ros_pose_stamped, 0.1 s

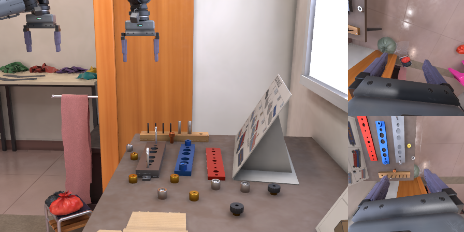R 306 -437 340, 1 -1 -100, -5 100 -1, 94. L 457 -75 361, 0 0 -100, 0 100 0, 94. Base. Camera -973 -479 466, 97 -5 -25, -5 -100 0
right_pose: {position: {x: 0.3061, y: -0.4372, z: 0.3395}, orientation: {x: -0.024, y: 1.000, z: -0.004, w: 0.003}}
right_gripper: {position: 0.0940}
left_pose: {position: {x: 0.4572, y: -0.0753, z: 0.3607}, orientation: {x: 0.000, y: 1.000, z: 0.000, w: 0.000}}
left_gripper: {position: 0.0940}
base: {forward: 0.0000, left: 0.0000, turn_left: 0.000}

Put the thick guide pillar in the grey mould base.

right_pose: {position: {x: 0.3116, y: -0.4589, z: 0.3367}, orientation: {x: -0.052, y: 0.999, z: -0.010, w: 0.011}}
left_pose: {position: {x: 0.4571, y: -0.0755, z: 0.3607}, orientation: {x: 0.000, y: 1.000, z: 0.000, w: 0.000}}
base: {forward: -0.0001, left: 0.0000, turn_left: 0.000}
